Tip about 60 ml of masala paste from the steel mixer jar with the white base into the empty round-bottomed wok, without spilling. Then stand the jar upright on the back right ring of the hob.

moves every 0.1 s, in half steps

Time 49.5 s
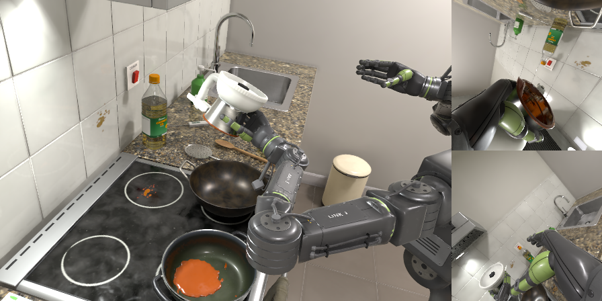C531 R610575491403506475475487596096t515488623i521606624m504606625r487607622l472604602e703618528 L510594465414450507498489401094t516507624i521392623m504406626r488406622l473395602e534612366

L512214477595498505500e474458583
L507438492521500502500e495488515
L497686513438502495500
L488820523394502491500
L493818524396504493500
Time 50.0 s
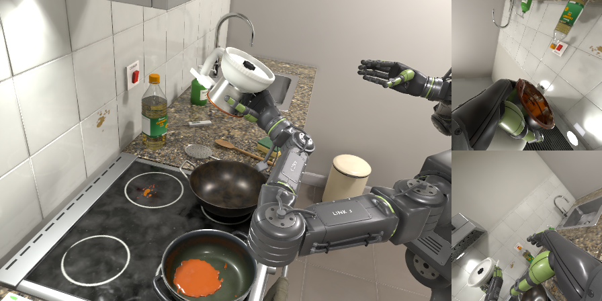C531 R611575491403506475474487596096t515488623i521606624m504606625r487607622l472604602e703618528 L510597465413451509498486401094t516507624i521392623m504406626r487406622l473395602e535612365

L501702516434502495500
L508562507477500497500
L506496501
hold
hold
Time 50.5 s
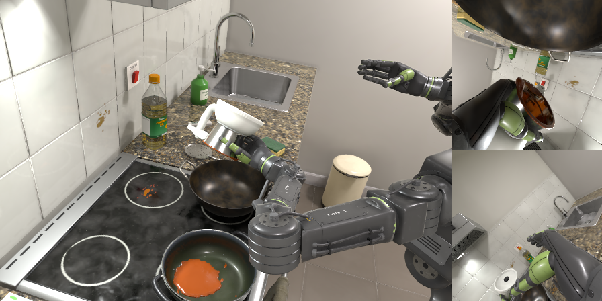C531 R611575491403505475475487596096t515488623i521606624m504606625r487607622l472604602e703618528 L511623468413458523496457410094t515507624i521392623m504406626r488406622l473395602e535614365

hold
hold
hold
L504494501
hold
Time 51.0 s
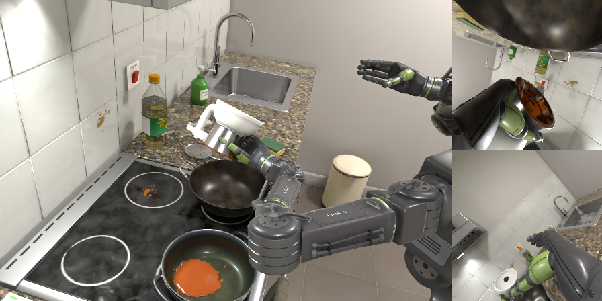C531 R610575491403506475475487596096t515488623i521606624m504606625r487607622l472604602e703618528 L510623468412458523496457410094t516507624i521392623m504406626r488406622l473395602e535614365

hold
hold
hold
hold
hold
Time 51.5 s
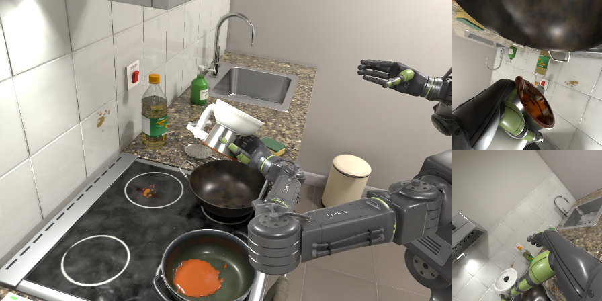C531 R610575491403506475475486596096t515488623i521606624m504606625r487607622l472604602e703618528 L510623468412458523496457410094t516507624i521392623m504406626r488406622l473395602e535614365

hold
hold
hold
hold
hold
